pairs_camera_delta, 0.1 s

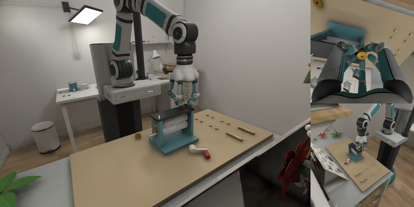R 116 -5 618, 5 94 34, 98 1 -19, 32, tips 0 -24 146, 23 -7 147, 14 19 147, -14 20 146, -23 -7 147. Base. Camera 373, -6 -94 -34

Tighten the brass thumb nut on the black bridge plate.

position x=+0 y=+0 z=-1 rotation rx=-1.3 ry=-24.2 rz=-8.9 grip=-1 thumb thumb_x=+0 thumb_y=+0 thumb_z=+0 index index_x=+0 index_y=+0 index_z=+0 middle middle_x=+0 middle_y=+0 middle_z=+0 ring ring_x=+1 ring_y=+0 ring_z=+0 little little_x=+1 little_y=+0 little_z=+0 | base forward=+0 left=+0 turn_left=+0.0
